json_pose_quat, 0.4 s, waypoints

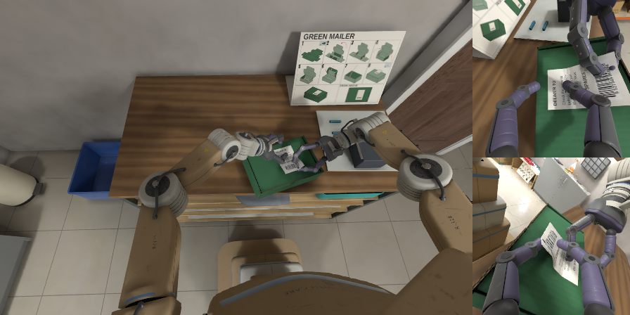R 456 -99 109, -30 87 -40, 72 48 50, 19, tips 0 -18 145, 0 17 146. L 529 -55 97, 26 -71 -65, -96 -25 -12, 37, tips 0 27 146, 0 -26 146. Base. Camera 168 145 810, 42 -3 -91, -6 -100 0
{"right": {"position": [0.456, -0.099, 0.109], "rotation": [0.336, -0.270, -0.792, -0.432], "gripper": 0.019, "thumb": [0.000, -0.018, 0.145], "index": [0.000, 0.017, 0.146]}, "left": {"position": [0.529, -0.055, 0.097], "rotation": [0.209, 0.703, -0.577, 0.359], "gripper": 0.037, "thumb": [0.000, 0.027, 0.146], "index": [0.000, -0.026, 0.146]}, "base": [0.000, 0.000, 0.000]}

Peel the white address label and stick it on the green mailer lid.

{"right": {"position": [0.446, -0.101, 0.107], "rotation": [0.396, -0.312, -0.770, -0.392], "gripper": 0.025, "thumb": [0.000, -0.024, 0.145], "index": [0.000, 0.019, 0.146]}, "left": {"position": [0.529, -0.053, 0.083], "rotation": [0.194, 0.705, -0.581, 0.356], "gripper": 0.041, "thumb": [0.000, 0.031, 0.148], "index": [0.000, -0.027, 0.147]}}
